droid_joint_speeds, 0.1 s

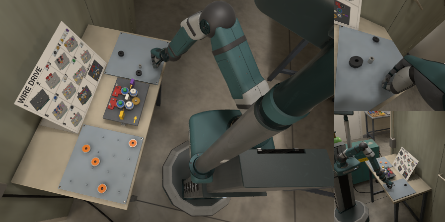R joints -34 50 108 -15 9, 519 336 881, -4 9 -100, 89 45 0, 3, tips 15 34 124, 16 60 125, 7 44 69. Torso joints 728. Base. Camera -164 330 1827, 39 -5 -92, -2 -100 5

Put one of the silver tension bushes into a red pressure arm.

[-0.02, -0.22, 0.10, 0.11, 0.02, 1.00, 0.000, 0.000, 0.000, 0.000, 0.000, 0.000, 0.001, 0.001, -0.025, 0.000, 0.000, 0.000, 0.00]
